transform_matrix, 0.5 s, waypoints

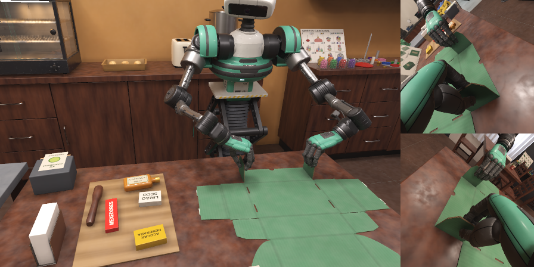R 549 -155 817, 1 18 -98, 8 98 18, 0, tips 15 38 125, 21 53 125, 4 53 125, -13 53 122, -28 51 110. L 566 104 816, -1 -17 -99, 8 98 -17, 0, tips 15 -36 125, 21 -51 126, 4 -53 125, -13 -52 122, -28 -52 110. Base. Camera 1320 -464 1331, -88 17 -44, 18 98 2
right matrix: -0.997 0.080 0.012 0.549 0.081 0.980 0.181 -0.155 0.003 0.181 -0.983 0.817; gripper: 0.000; thumb: 0.015 0.038 0.125; index: 0.021 0.053 0.125; middle: 0.004 0.053 0.125; ring: -0.013 0.053 0.122; little: -0.028 0.051 0.110
left matrix: -0.997 0.078 -0.013 0.566 0.079 0.982 -0.172 0.104 -0.001 -0.172 -0.985 0.816; gripper: 0.000; thumb: 0.015 -0.036 0.125; index: 0.021 -0.051 0.126; middle: 0.004 -0.053 0.125; ring: -0.013 -0.052 0.122; little: -0.028 -0.052 0.110
base: 0.000 0.000 0.000

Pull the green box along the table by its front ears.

right matrix: -0.997 0.081 0.011 0.547 0.082 0.980 0.182 -0.153 0.004 0.182 -0.983 0.817; gripper: 0.001; thumb: 0.016 0.051 0.120; index: 0.021 0.048 0.123; middle: 0.004 0.051 0.124; ring: -0.012 0.049 0.120; little: -0.028 0.051 0.109
left matrix: -0.998 0.069 -0.010 0.567 0.070 0.982 -0.174 0.104 -0.002 -0.174 -0.985 0.815; thumb: 0.016 -0.049 0.120; index: 0.020 -0.044 0.123; middle: 0.004 -0.050 0.124; ring: -0.012 -0.049 0.121; little: -0.027 -0.049 0.109
base: 0.000 0.001 0.000
